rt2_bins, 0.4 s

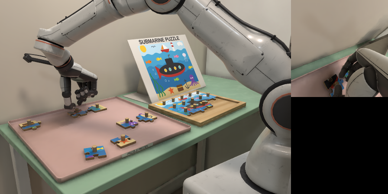R 742 225 33, 0 -1 -100, 59 -81 1, 9, tips 24 45 154, 25 89 156, 9 62 105, -14 57 93, -31 56 84. Base. Camera -204 538 374, 80 -53 -30, -55 -83 -1

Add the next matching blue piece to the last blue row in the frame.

0 128 128 127 128 128 128 237 128 128 128 128 128 128 128 128 128 128 128 128 128 128 128 128 128 128
